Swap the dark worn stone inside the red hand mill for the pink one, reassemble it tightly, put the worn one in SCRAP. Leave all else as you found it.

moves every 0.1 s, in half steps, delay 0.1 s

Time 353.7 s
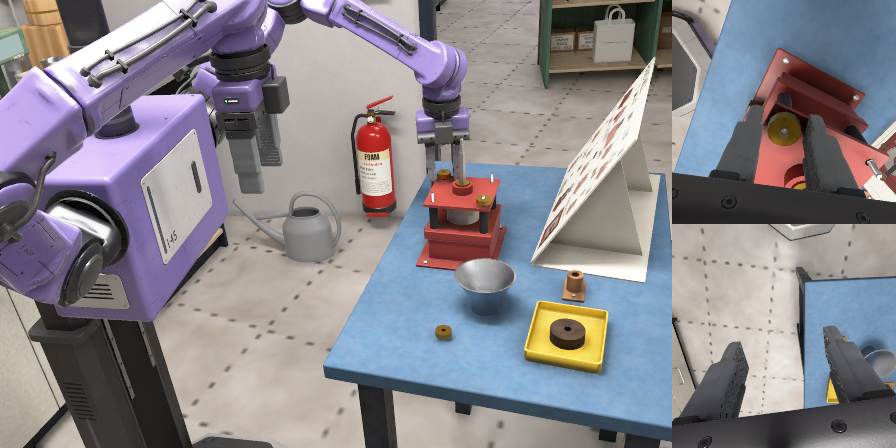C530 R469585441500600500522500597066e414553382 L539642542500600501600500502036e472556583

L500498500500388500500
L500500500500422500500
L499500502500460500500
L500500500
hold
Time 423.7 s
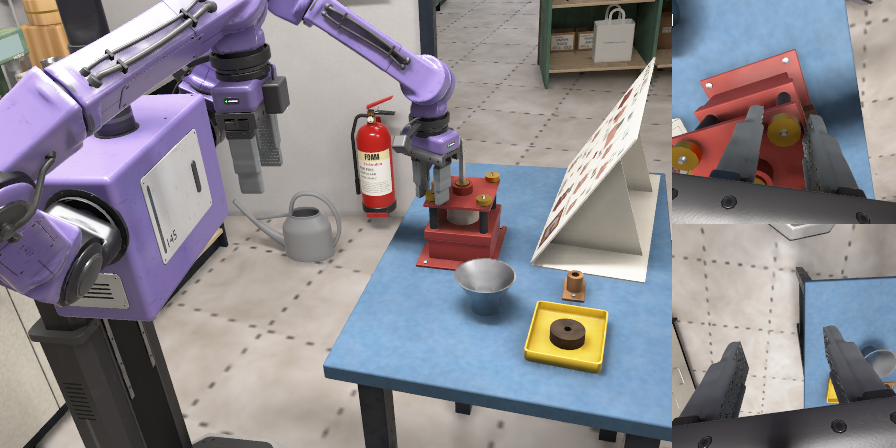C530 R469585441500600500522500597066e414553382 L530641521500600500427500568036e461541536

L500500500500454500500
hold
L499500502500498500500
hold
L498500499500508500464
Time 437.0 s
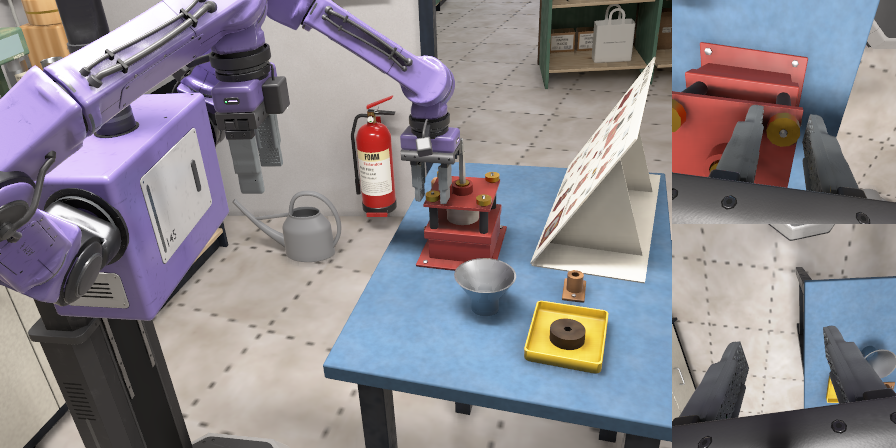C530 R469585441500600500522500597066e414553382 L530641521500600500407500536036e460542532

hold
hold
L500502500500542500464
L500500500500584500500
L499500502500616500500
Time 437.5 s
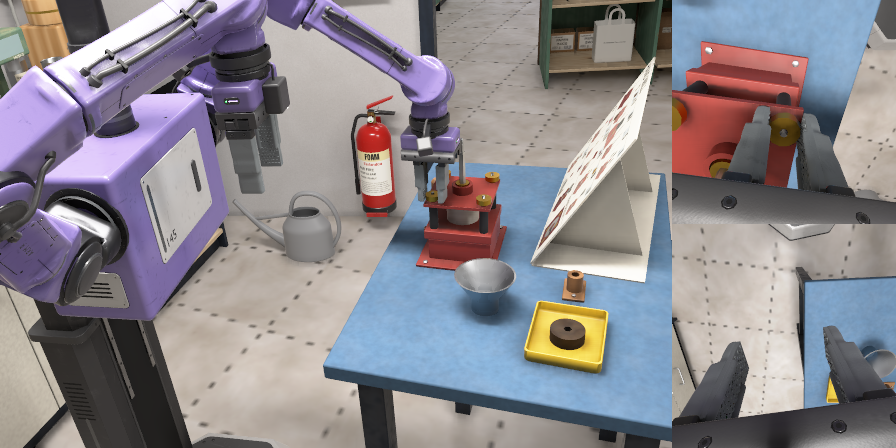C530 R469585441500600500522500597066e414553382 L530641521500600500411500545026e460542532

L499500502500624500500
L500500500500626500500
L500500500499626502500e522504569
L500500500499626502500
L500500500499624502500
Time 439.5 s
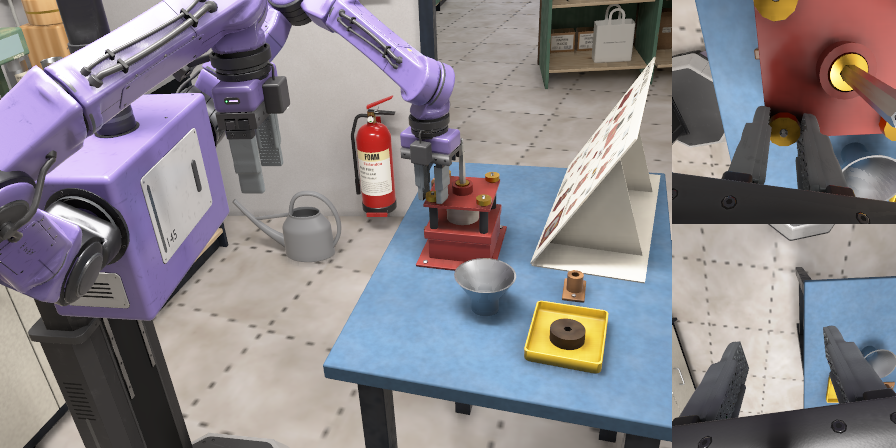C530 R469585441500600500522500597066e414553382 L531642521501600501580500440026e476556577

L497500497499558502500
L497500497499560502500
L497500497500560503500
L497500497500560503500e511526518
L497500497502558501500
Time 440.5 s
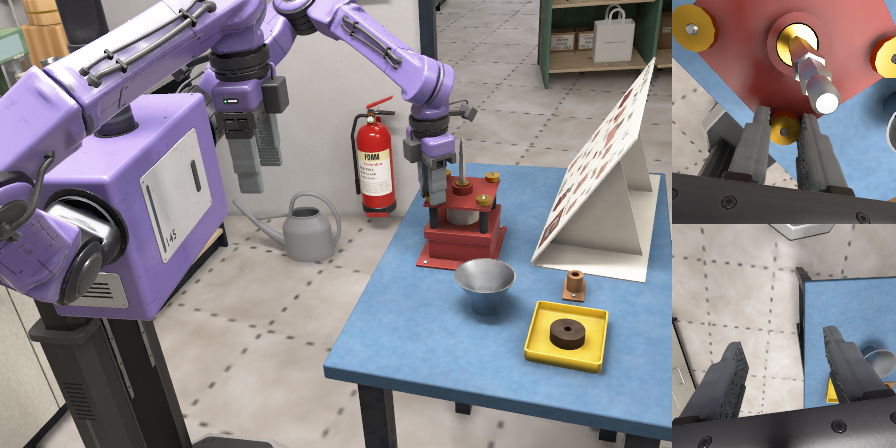C530 R469585441500600500522500597066e414553382 L530642521500600501538500408026e478562582

hold
L500500500500524500500
L500500500500546500500
L500500500500546500500
hold
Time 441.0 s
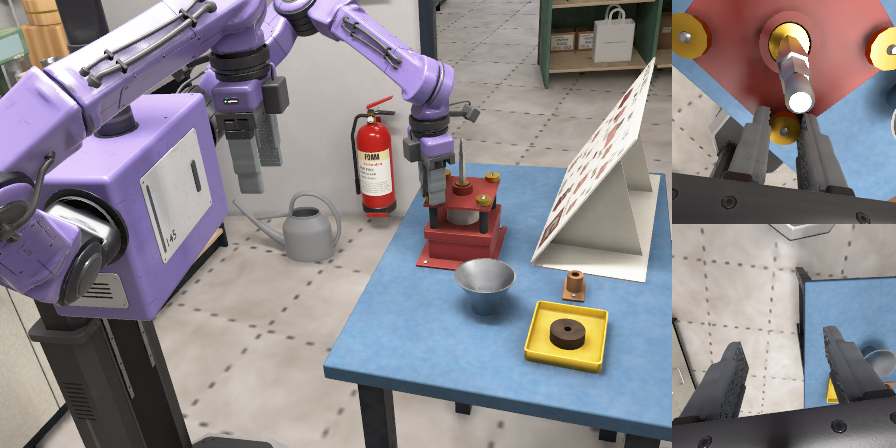C530 R469585441500600500522500597066e414553382 L531642521500600500525500403026e479562582

hold
hold
hold
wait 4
L497500500500526500500
L497500500500546500500
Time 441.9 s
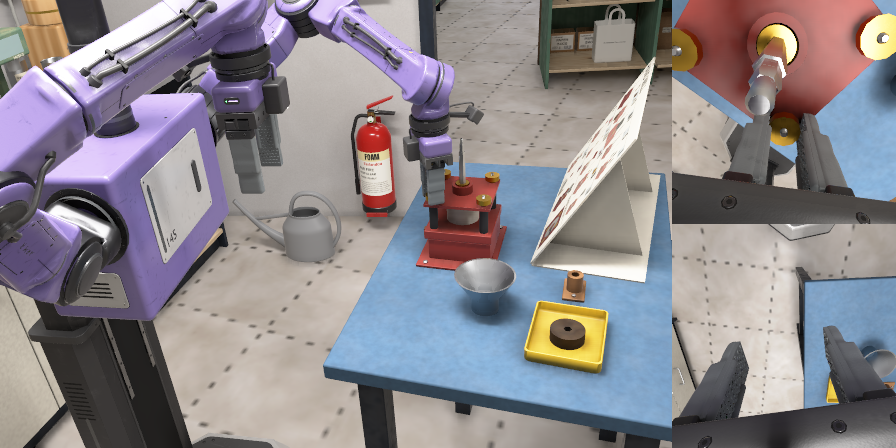C530 R469585441500600500522500597066e414553382 L531642521500600500518500402025e479563583

L499500502500544500500
L500500500500524500500
hold
hold
hold
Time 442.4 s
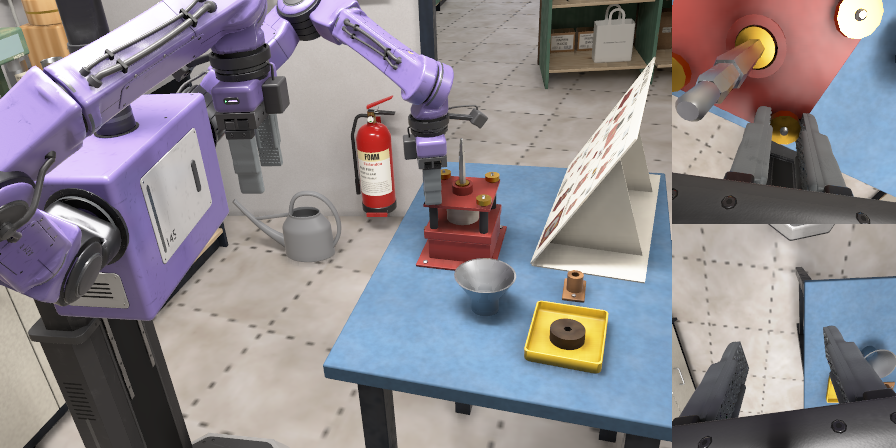C530 R469585441500600500522500597066e414553382 L530642521500600500496500400024e479565584

L500500500500528500500
L500500500500548500500
L500500500500546500500
hold
L500500500500510500500
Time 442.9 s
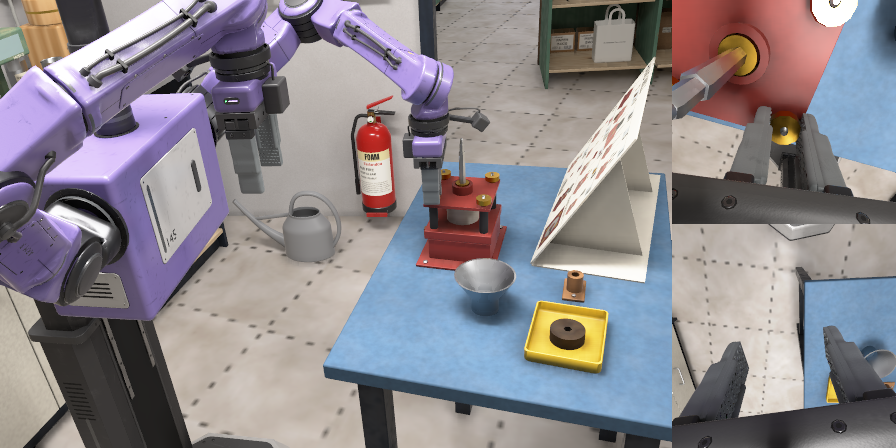C530 R469585441500600500522500597066e414553382 L530642521500600500476500403024e480567585

hold
hold
L500500500500482500512
L500500500500464500500e497494497
L500500500500464500500
L500498500
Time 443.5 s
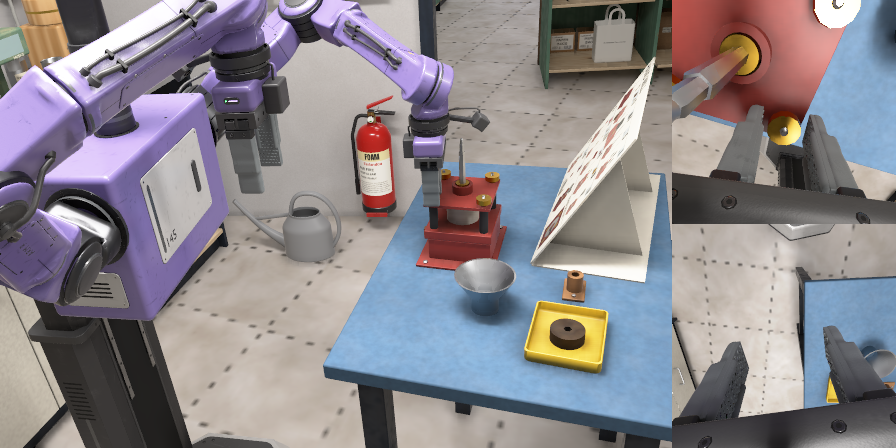C530 R469585441500600500522500597066e414553382 L530642521500600500483500401036e480566585

hold
hold
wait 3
L500478500
L498458499500498500500
L498442496496494499500
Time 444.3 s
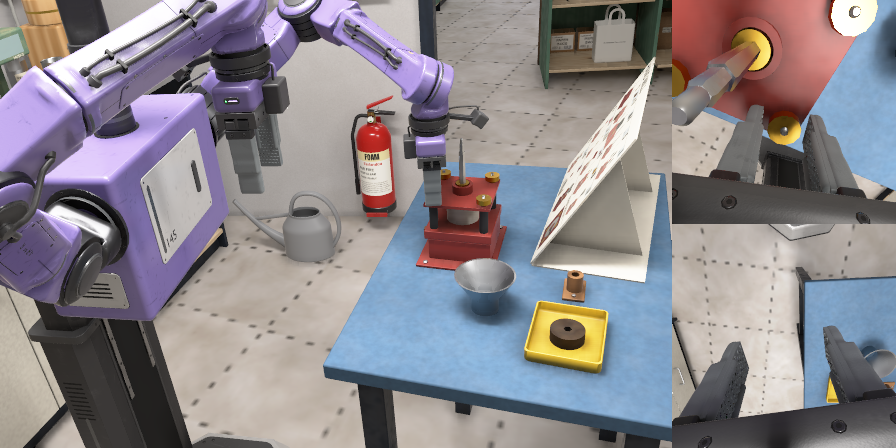C530 R469585441500600500522500597066e414553382 L530641521500600500492500400036e480566585

L498444490492488501500
L501450477484480500500
L507458461479470500500
L509472444474464499500
L510486434473462498500
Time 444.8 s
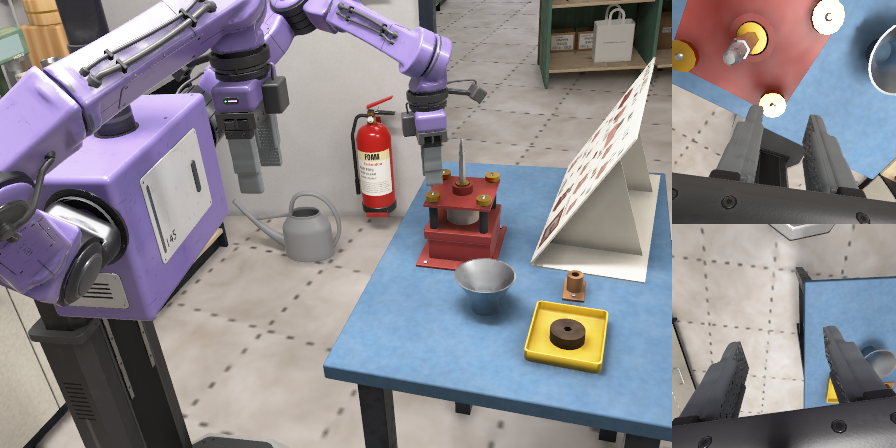C530 R469585441500600500522500597066e414553382 L531630518501600492503492400036e477562585

L512502431473462495500
L512512431474462493500
L512520434473462492500
L513526437474462490500e509506492
L513534440472462489500e508504491
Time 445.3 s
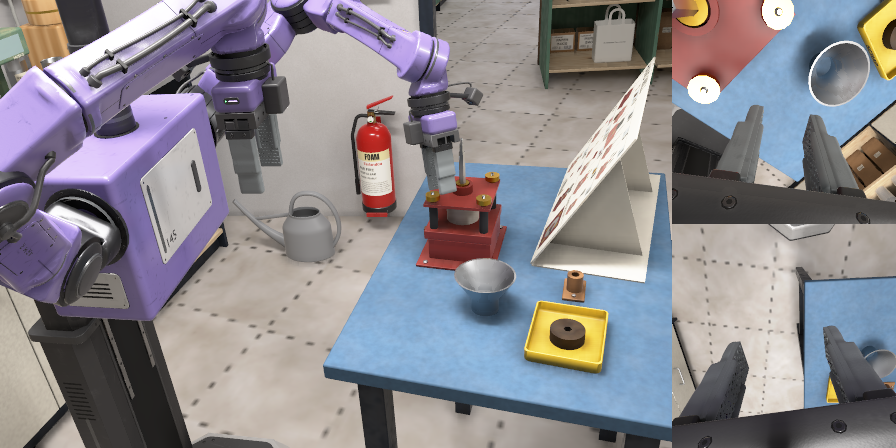C530 R469585441500600500522500597066e414553382 L533630503509596474530473409036e478561582

L513540445474462488500e507498485
L513546455475464486500
L512550465478466486500
L506554478484474488500
L502556489489482491500
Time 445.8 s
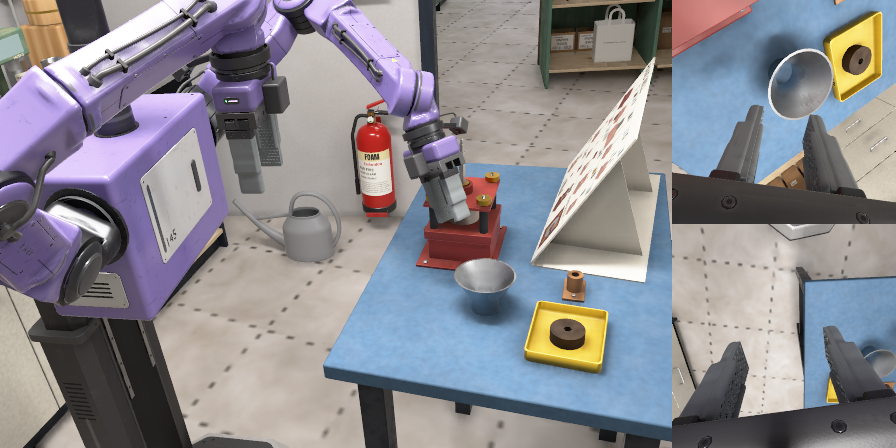C530 R469585441500600500522500597066e414553382 L536638492527589462550454427036e479560579

L500564497494490495500
L500566500
L500550500
hold
hold
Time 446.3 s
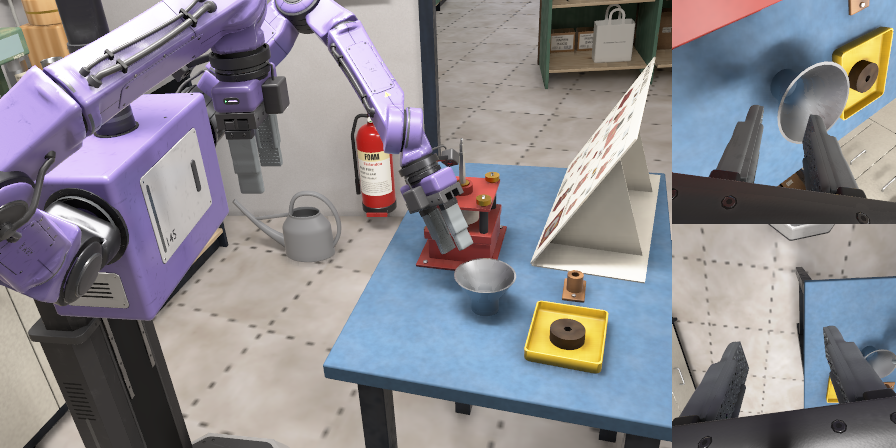C530 R469585441500600500522500597066e414553382 L537651490533585460554448434036e481559573

hold
L507518492500500500496
L513536485e521520476
L518550479
L520546477
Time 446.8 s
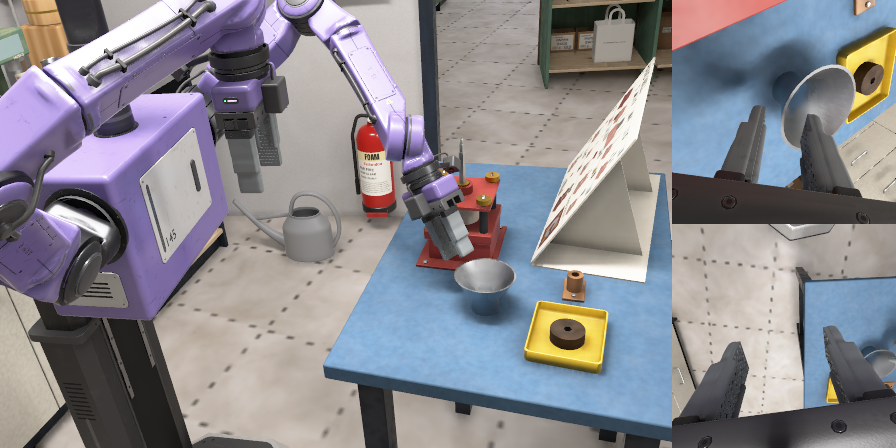C530 R469585441500600500522500597066e414553382 L538655489533585460554448434032e482561570

L513532485
hold
hold
hold
hold
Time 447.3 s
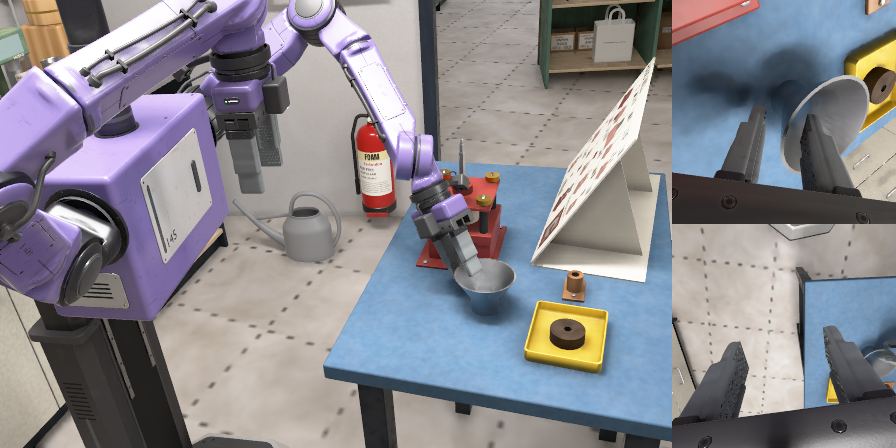C530 R469585441500600500522500597066e414553382 L540661486534585460554448434032e486564565

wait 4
L503498500
hold
hold
hold
L499500502500500500468
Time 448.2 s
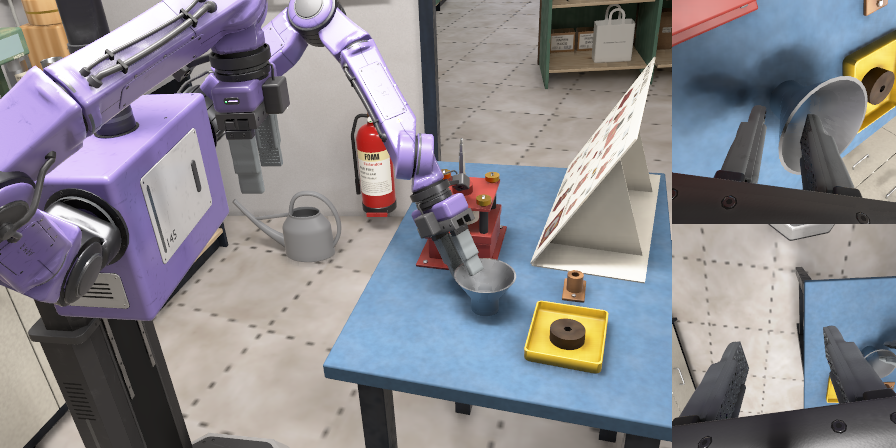C530 R469585441500600500522500597066e414553382 L541661486534585460554448434032e486564566

hold
hold
hold
hold
hold
hold
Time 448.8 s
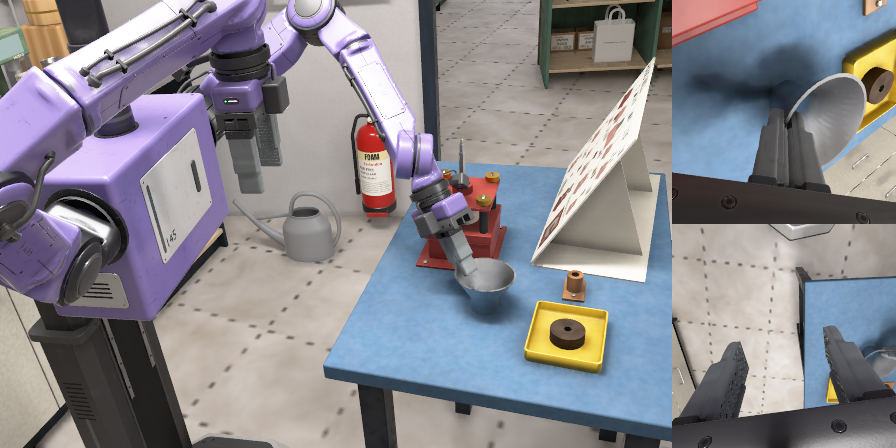C530 R469585441500600500522500597066e414553382 L540660486534585460554448434004e486564566

L500480500501500498500
L500456503503500497500
L500418503501504496500
L499394507501506496500
L498376514500510497500
L499372523500512500500e469494569
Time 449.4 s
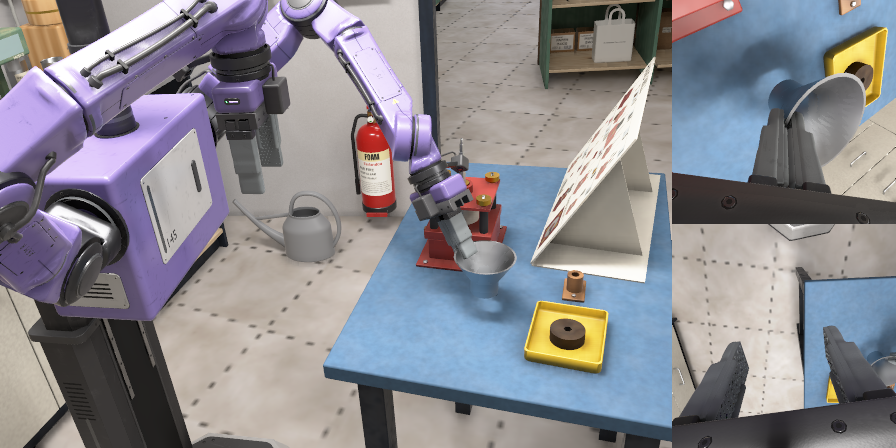C530 R469585441500600500522500597066e414553382 L540649487535585460552447433004e482560570

L501370533500512500500e468500570
L501372541500512500500e468502565
L502376549500512500500e466502560
L501382559500512500500
L502388571500510500500
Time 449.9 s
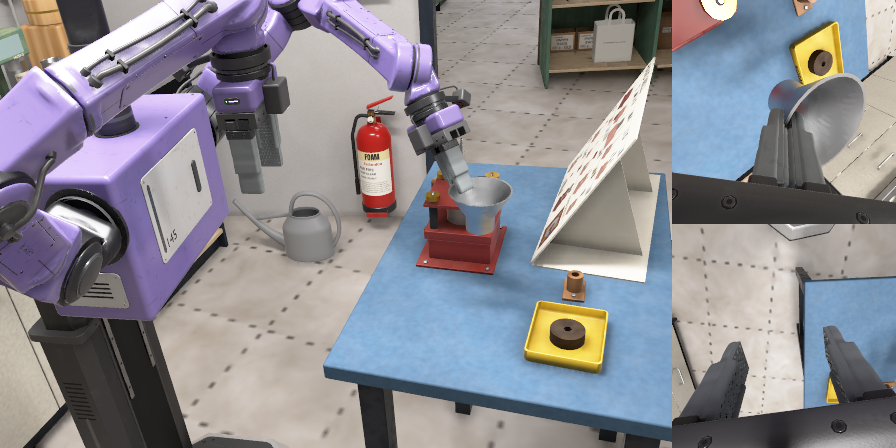C530 R469585441500600500522500597066e414553382 L540622494532585458546447429004e475559584

L503396582500510500500
L504406593500510500500
L506418603500512500500
L505434613500512500500
L505452619500512500500
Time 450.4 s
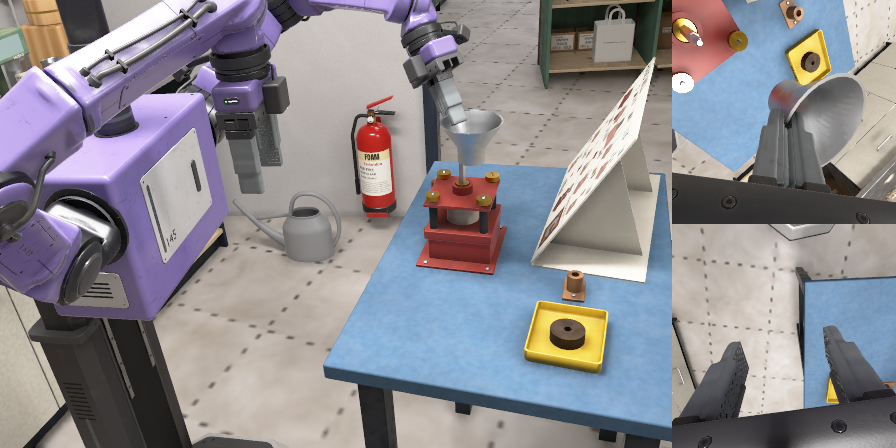C530 R469585441500600500522500597066e414553382 L541600512528585455540447425004e467561597

L505482616500510500500
L504510602502508501500
L503534569502506501500
L503546537
L501538511
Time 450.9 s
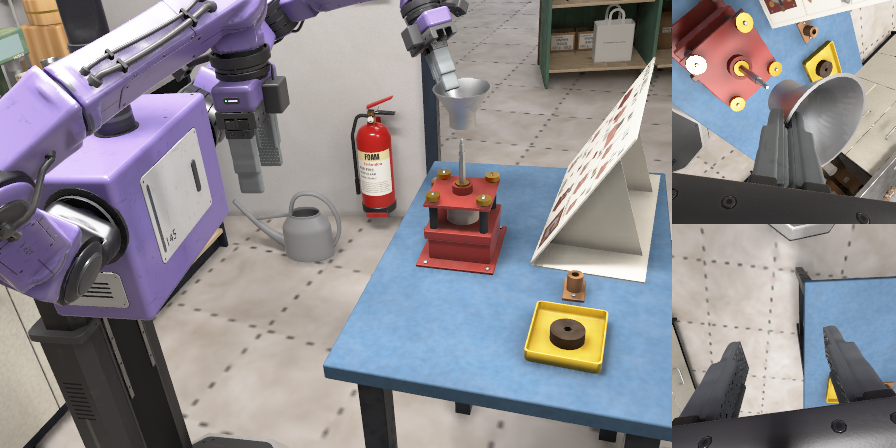C530 R469585441500600500522500597066e414553382 L542596535525585453534447422004e461569607

hold
hold
L500500500
hold
L500502500
L500514500498500499500e501518508
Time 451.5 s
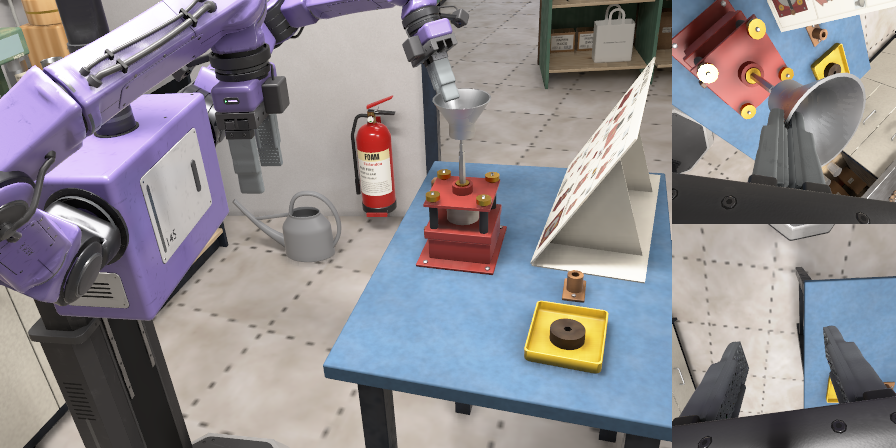C530 R469585441500600500522500597066e414553382 L542601536524585453534448422004e461572608

L498532499497500497500
L497554500
L499570502
L499580502
L500582500
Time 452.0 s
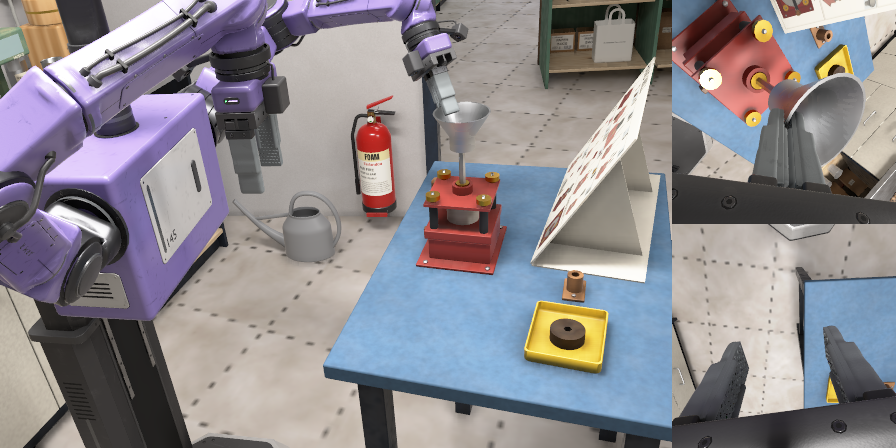C530 R469585441500600500522500597066e414553382 L542609536525584452533446423004e461577611

L500570500498500499500
L500556500
L500532500
L500514500
hold
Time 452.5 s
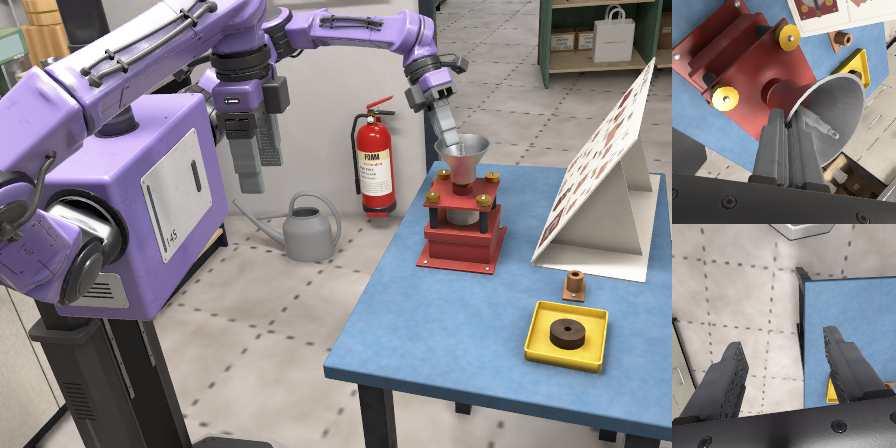C530 R469585441500600500522500597066e414553382 L542624536525584452533446423004e461582613

hold
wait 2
L496502499499500502500
L494504498
L495508496
L497510497
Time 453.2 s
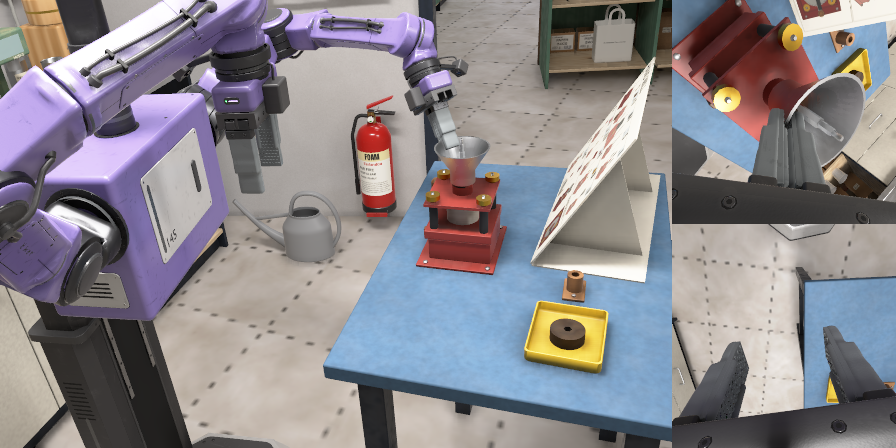C530 R469585441500600500522500597066e414553382 L541625536525584451533446423004e461582613

L498512499
L500512500
L500512500
L500514500
L500514500
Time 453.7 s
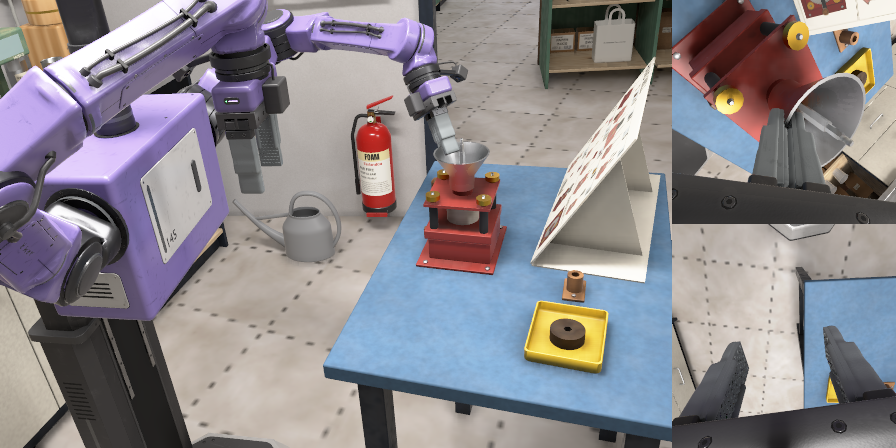C530 R469585441500600500522500597066e414553382 L541627536525584451533446423004e461583613

L500514500
L500512500
L500512500
hold
L500500500
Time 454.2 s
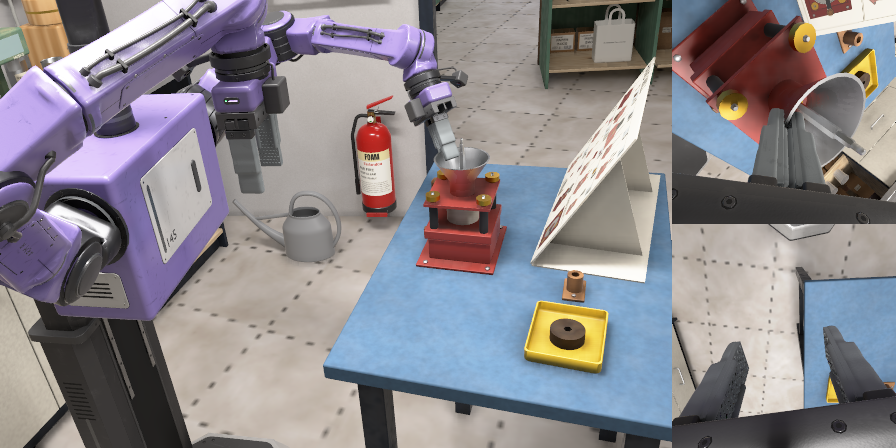C530 R469585441500600500522500597066e414553382 L541630536525584451533445423004e461583613

hold
hold
hold
hold
hold
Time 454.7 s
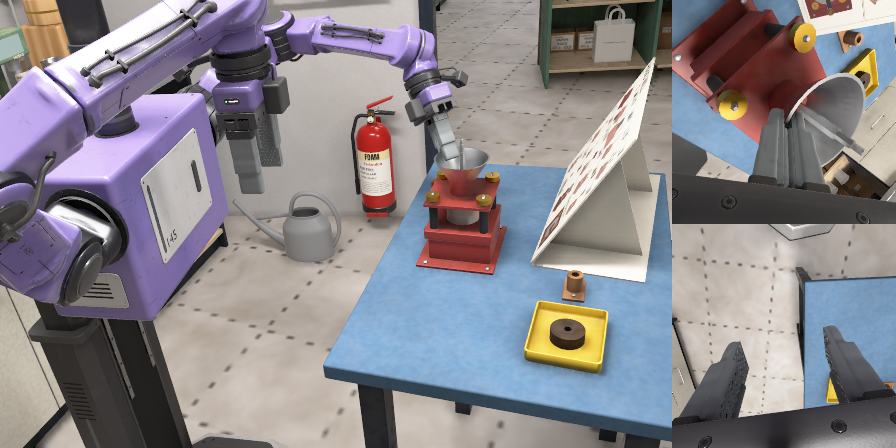C530 R469585441500600500522500597066e414553382 L541630536525584451533445423004e461583613

L500500500500500500528
hold
hold
hold
hold
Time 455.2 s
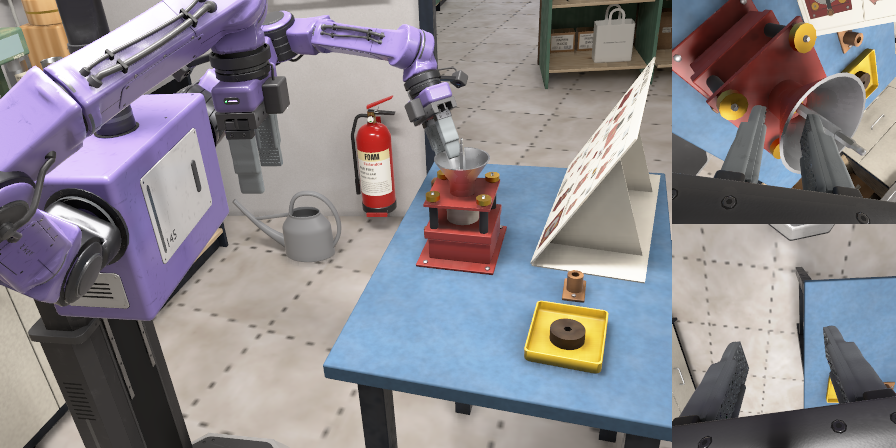C530 R469585441500600500522500597066e414553382 L541630536525584451533445423032e461583613

hold
L494480510500500500504
L487460524
L483444538502498501500
L482444551505492504500
L491468572511482509500
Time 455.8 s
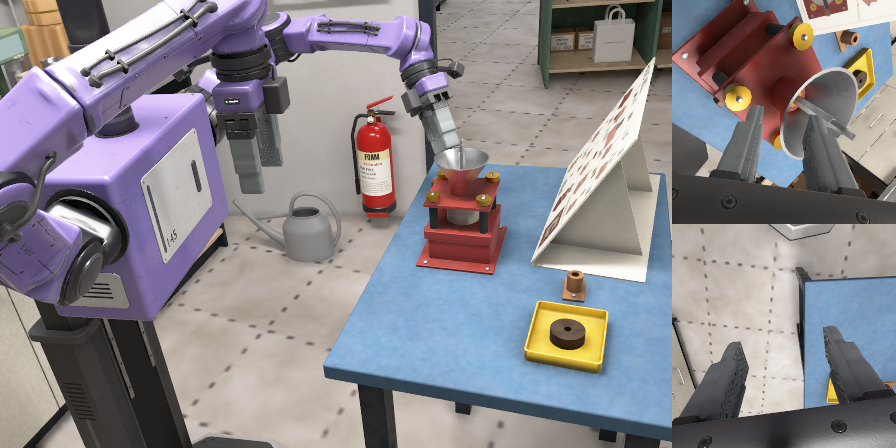C530 R469585441500600500522500597066e414553382 L540624539525584451534446423036e458584615

L501498596516474512500
L511532613522466514500
L517554621522462517500
L518566619524460518500
L519574618523460520500
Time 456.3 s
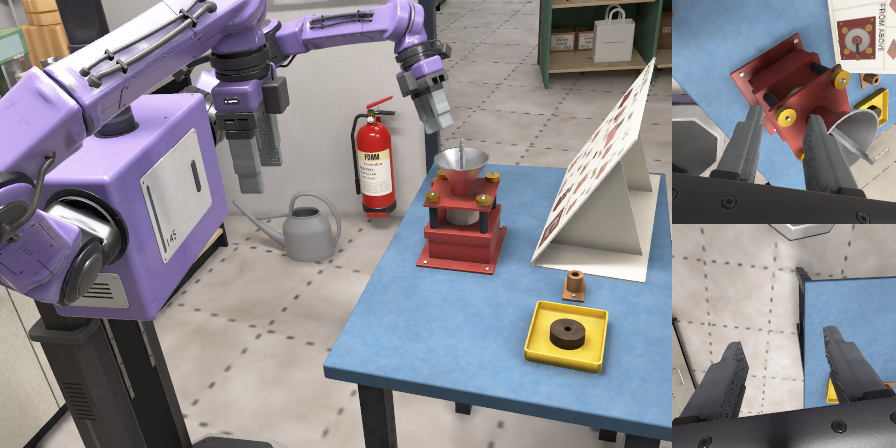C530 R469585441500600500522500597066e414553382 L540624559526590466552457426036e454588618

L518578614521460521500
L519582612520460523500
L517586608520460523500
L517588605519462524500
L514594597516462524500
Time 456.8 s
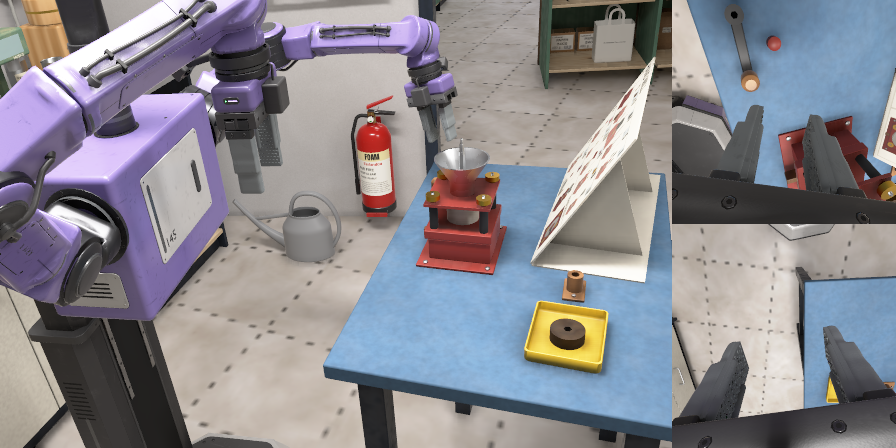C530 R469585441500600500522500597066e414553382 L544641583517598486577478440036e455589618

L513594588514462523500e545486473
L510590567511466520500e549496471
L507576546510472516500
L503550524506484511500
hold
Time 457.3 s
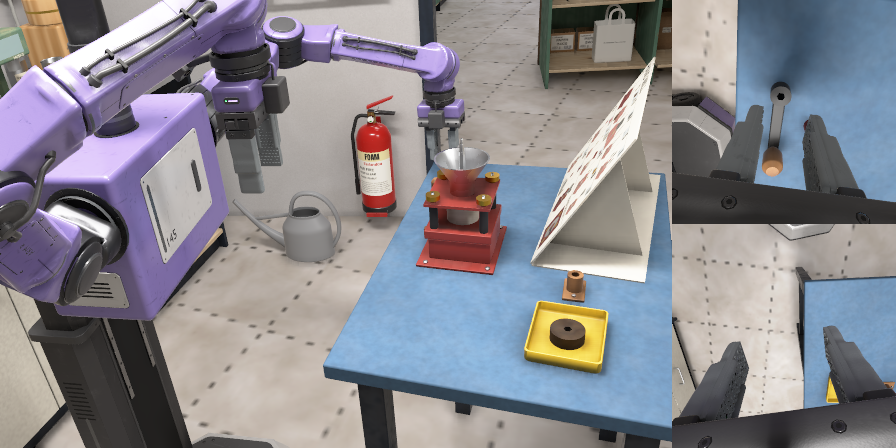C530 R469585441500600500522500597066e414553382 L546661601502600499592498462036e464587612

hold
hold
hold
L500520500
L500538500
